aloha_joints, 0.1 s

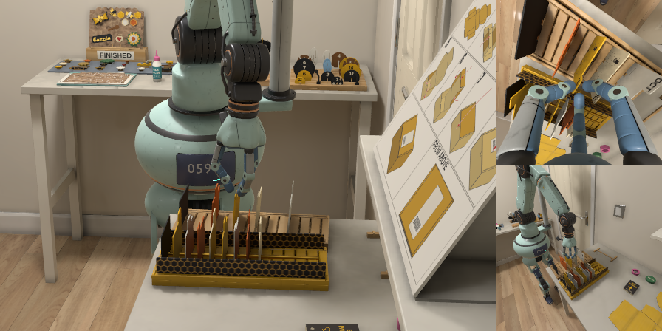R joints -5 25 111 -6 38 -65, 442 25 117, -2 -6 -100, 26 96 -6, 14, tips 0 -15 146, 13 7 146, -13 8 147. Torso joints 281. Base. Camera 1928 -191 689, -93 15 -33, 15 99 1
[-0.085, 0.438, 1.930, -0.108, 0.666, -1.138, 0.10, 0.000, -0.015, 0.146, 0.013, 0.007, 0.146, -0.013, 0.008, 0.147, 0.281, 0.000, 0.000, 0.000]

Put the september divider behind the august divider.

[-0.086, 0.460, 1.933, -0.115, 0.644, -1.130, 0.10, 0.000, -0.015, 0.147, 0.013, 0.007, 0.146, -0.013, 0.007, 0.146, 0.281, 0.000, 0.000, 0.000]
